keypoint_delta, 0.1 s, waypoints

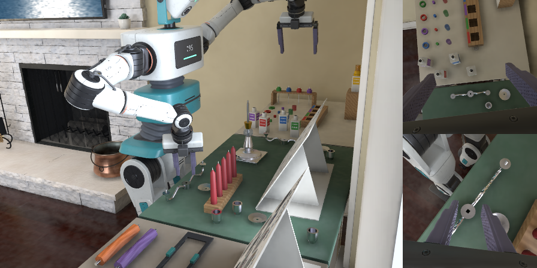R -82 580 1246, -1 91 42, 100 0 2, 42. L 404 244 1690, 17 92 36, 91 0 -42, 128. Base. Camera 1426, -2 34 94, 100 5 0

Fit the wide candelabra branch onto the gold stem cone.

R500524499499500500499500501 L500499499501501499501502499 B500500500
